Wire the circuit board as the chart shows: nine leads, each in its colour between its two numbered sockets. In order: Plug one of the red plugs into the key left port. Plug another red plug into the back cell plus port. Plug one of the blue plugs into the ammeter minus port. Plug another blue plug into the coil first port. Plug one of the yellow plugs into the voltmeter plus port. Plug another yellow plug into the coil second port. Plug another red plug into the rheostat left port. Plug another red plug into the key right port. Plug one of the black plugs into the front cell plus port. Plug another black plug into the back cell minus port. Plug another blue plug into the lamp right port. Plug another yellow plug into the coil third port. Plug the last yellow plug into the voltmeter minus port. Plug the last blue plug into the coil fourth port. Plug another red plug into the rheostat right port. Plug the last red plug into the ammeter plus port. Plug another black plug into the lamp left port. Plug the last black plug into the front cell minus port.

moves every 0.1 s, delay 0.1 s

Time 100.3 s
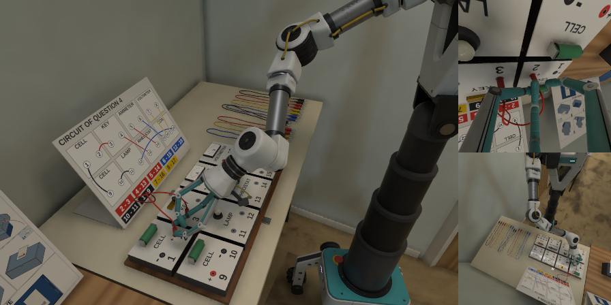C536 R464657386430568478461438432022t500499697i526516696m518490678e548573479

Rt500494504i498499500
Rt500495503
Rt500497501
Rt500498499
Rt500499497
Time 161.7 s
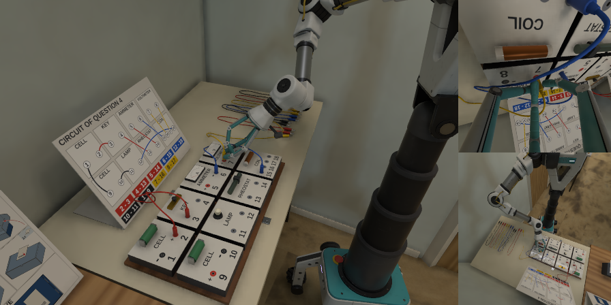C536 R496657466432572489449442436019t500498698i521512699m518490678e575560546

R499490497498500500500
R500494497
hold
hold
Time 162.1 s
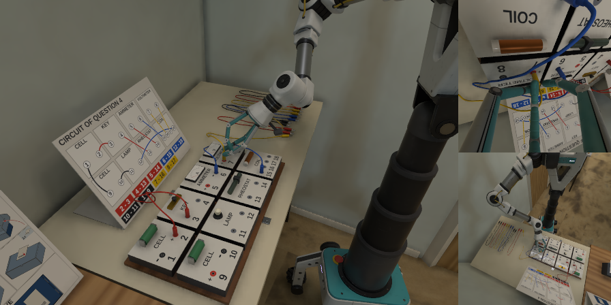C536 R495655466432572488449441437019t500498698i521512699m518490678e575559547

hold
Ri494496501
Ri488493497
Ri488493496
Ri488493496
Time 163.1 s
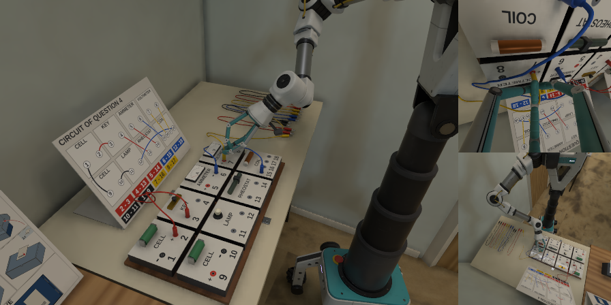C536 R495655465432572488449441437012t500498698i512507698m518490678e575559547

Rt500506498
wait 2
R501499498t500501500
R501499497
R501501496
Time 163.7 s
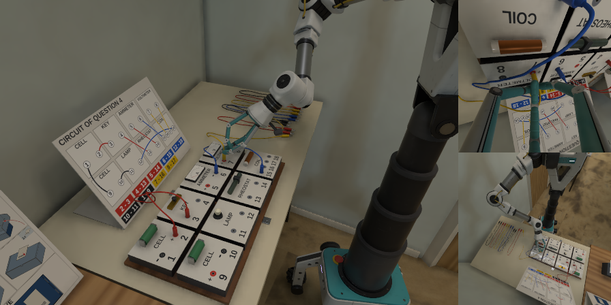C536 R495655465431572488449441437012t500498698i512507698m518490678e575559547

R501503496t500501499
R501504497
R502506498t500501499
R502507498
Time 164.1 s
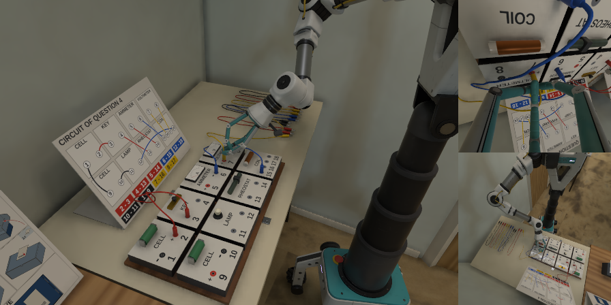C536 R495655465431572488449441437012t500499697i513508698m518490678e575560546

R502508498
R502508498
R502509498
R503510498t500496503
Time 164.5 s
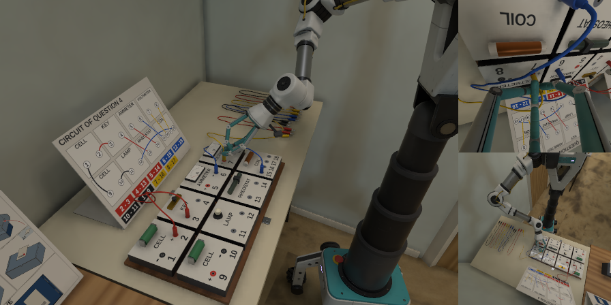C536 R495656465431571488450441437013t500501696i513510698m518490678e575561546

R503511498t500493505
R503512498t500491506
R503514498t500488506
Rt500483507
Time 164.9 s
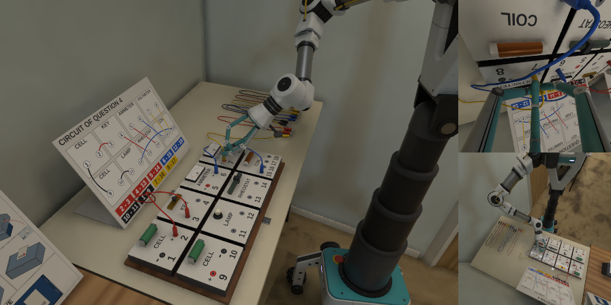C536 R495656465430571488450440437015t500503696i513512698m518491678e575562546

R503513497t500479507
R503510497
R502507497e497497499
R502504497e497495500
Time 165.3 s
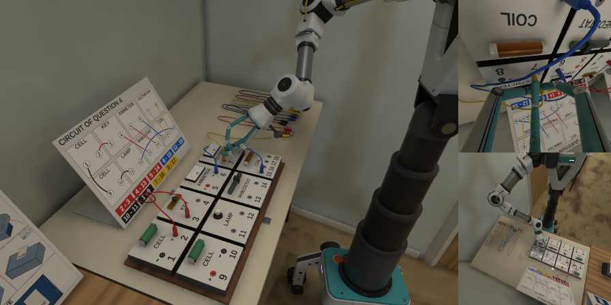C536 R496657465430571488450440437012t500499698i513509698m518490678e575562546

R500499497t500500499e498494501
R501500498t500502498e500497502
Rt500504497e501498502
Rt500505498
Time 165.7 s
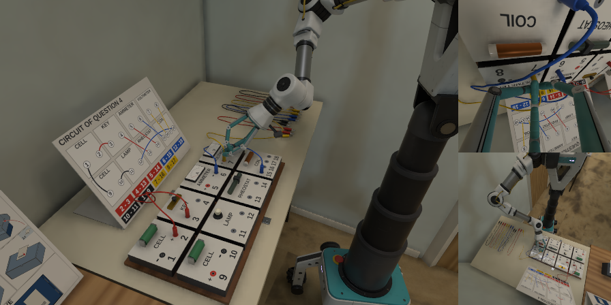C536 R495657465431572488449441437012t500497697i512507698m518490678e574560546

Rt500506499
Rt500507499
hold
Rt500501500i510505500
Ri513507499
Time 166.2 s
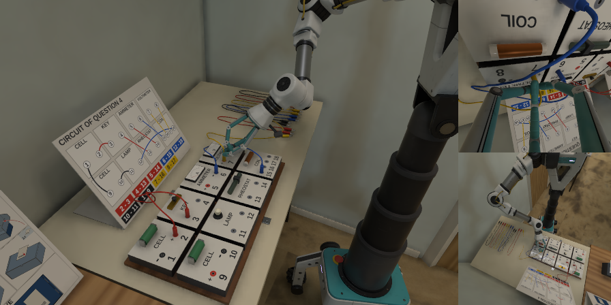C536 R495657465431572488449441437012t500499698i513508698m518490678e574560546

Rt500499499i513507498
Rt500498500i508505500
Rt500498500i500500501
Ri497498501
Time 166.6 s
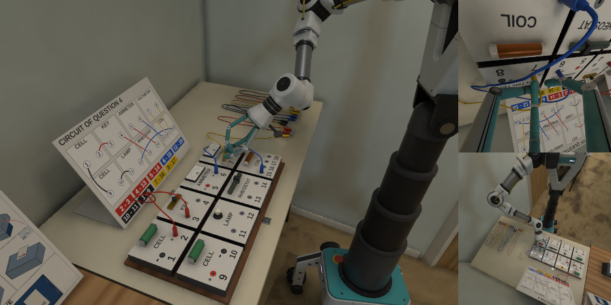C536 R495657465431572488449441437023t500498697i527516697m518490678e574560546

R501499499t500499501i496498500
Ri497499500
Rt500500502
hold
hold
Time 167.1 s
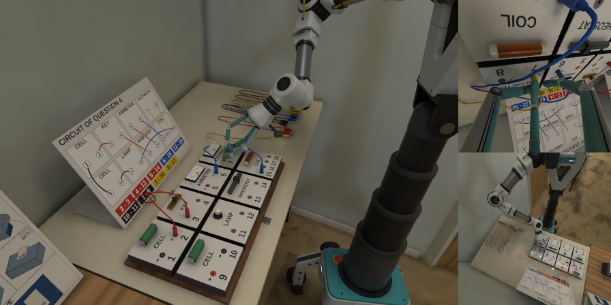C536 R496657465432572488449441437019t500499699i522514697m518490678e574560546

hold
R507493500t500499499
R513484501501500499500t500498498
R518469504501500496500
R518455508501500493500t500500499i501500501
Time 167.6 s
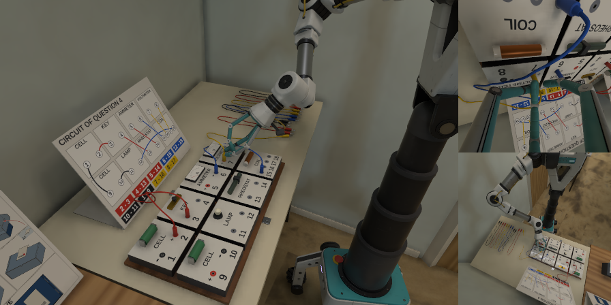C536 R499653465432573488448442437020t500497697i522514697m518490678e576558548

R516448513501500487500t500501500e505450522
R515449517502500481500t500501501i501500502
R516457523502499476500
R519468527503499474500e507446516
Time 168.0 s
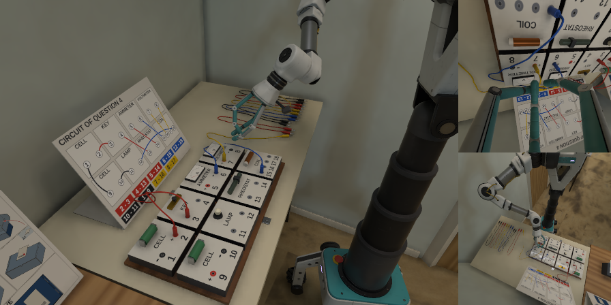C536 R504638471446583489440452436020t500498697i523514699m518490678e577541554

R521479530503499473500e510457514
R522487532503500473500e508467509
R521493532502500473500e504469505
R520498530502500473500
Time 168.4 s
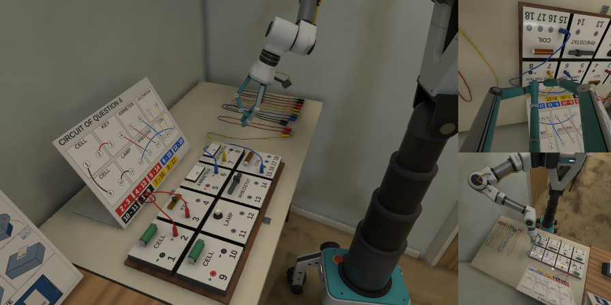C536 R512634481471595491429473435020t500498698i523514700m518490678e579529558

R519502529502500473500
R518506529503500473500
R518509528503500473500
R517512527503500473500
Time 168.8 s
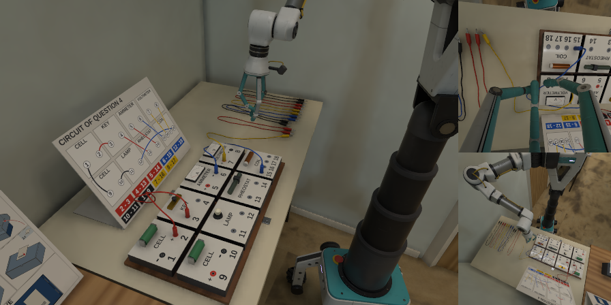C536 R520636491500600493425495434020t500498698i523514700m518490678e576523556

R517515526502500474500
R516519525502499474500
R516523524502499474500
R515526524503499474500
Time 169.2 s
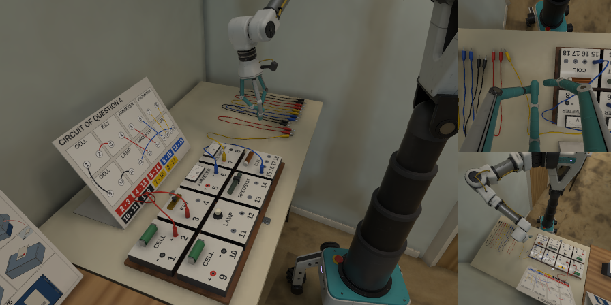C536 R527642500528596495427518434020t500498698i523514700m518490678e570525551

R515529524503500474500e470526470
R515532524503500474500e470532466
R517536525503500474500e471541462
R518540526503499475500e474549459
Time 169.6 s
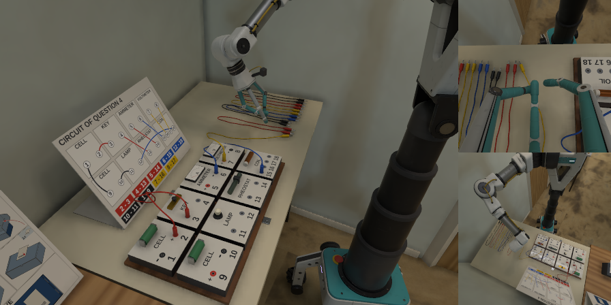C536 R533651508554584497436539434020t500498698i523514700m518490678e560534541

R520541526502499479500e481551463
R520541523502499484500e489548468
R519536518e496538479
R516530511501500496500
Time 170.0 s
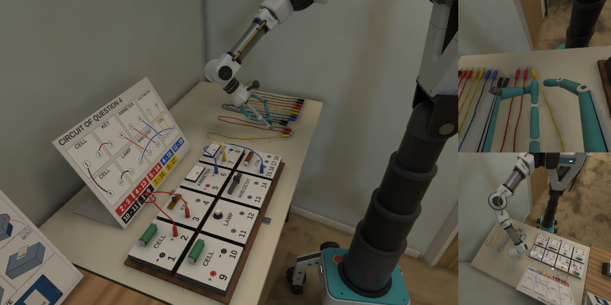C536 R540664516571571498446553435020t500498698i523514700m518490678e555549531

R510519506
hold
hold
hold
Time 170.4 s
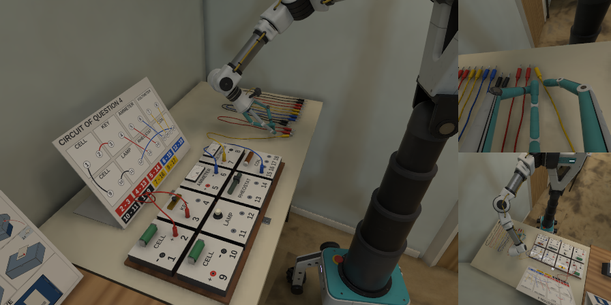C536 R542669518571570498446553435020t500498698i523514700m518490678e556553529

hold
R510501497
R518504496
R525508495
R527511496499500501500
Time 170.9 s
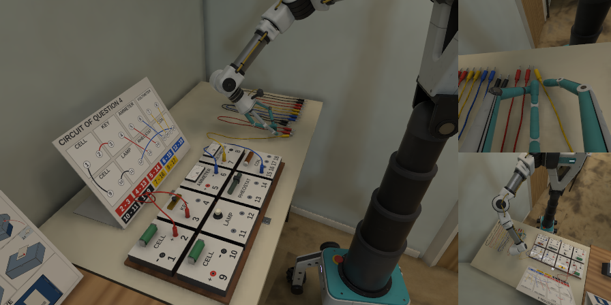C536 R546670517571570499446554435020t500498698i523514700m518490678e558552532

R522512496
R517510498
R510506498500500500500
hold
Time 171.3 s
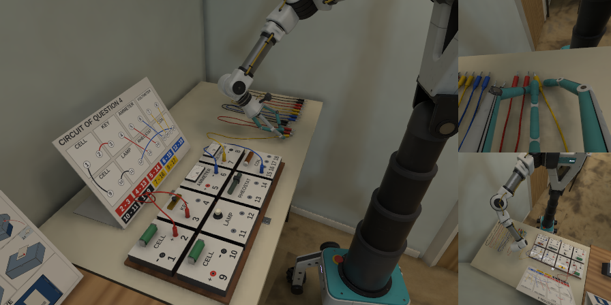C536 R552674516571571498446553434020t500498698i523514700m518490678e560554535

hold
hold
Ri489493499
Ri485491495
Rt500501500i485491495
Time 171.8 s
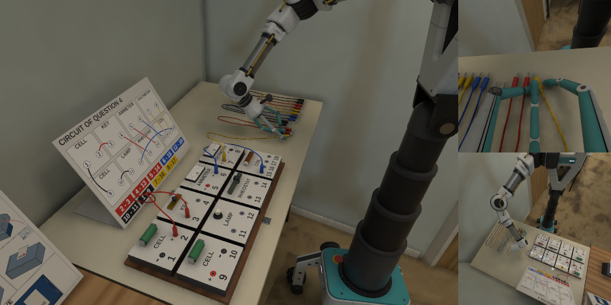C536 R552674516571570498446553435016t500498698i519510699m518490678e560554535

Ri485492495
Rt500504499i484493494
Rt500506498
Rt500509497
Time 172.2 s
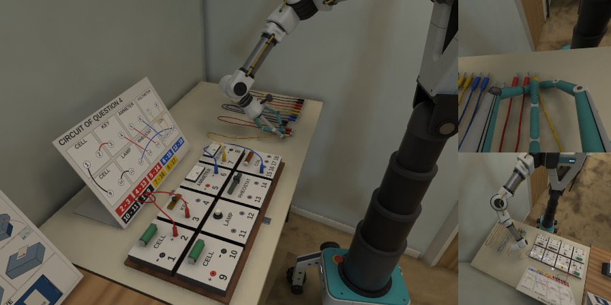C536 R552674516571570498446553435015t500496699i515508698m518490678e560554535

Rt500511496
hold
hold
R500490497e498493501
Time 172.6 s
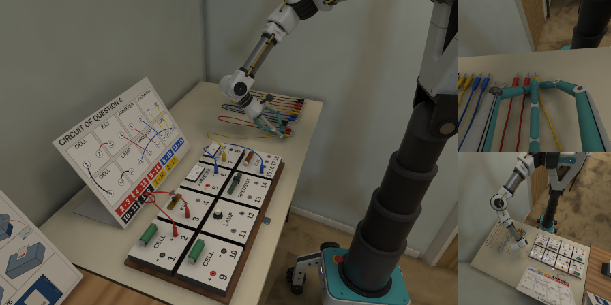C536 R553674516571570498446553435014t500497698i515509698m518490678e560554535

R499479494500500501500
R496464487499499504500
R494455479498498509500
R493452473496495514500
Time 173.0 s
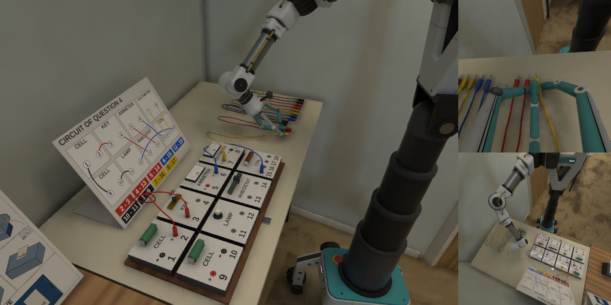C536 R552668514569572498445551434014t500499698i515512698m518490678e561546539

R494453471495494519500e518455531
R494457471494493522500
R495460472494493523500
R496464473493492523500
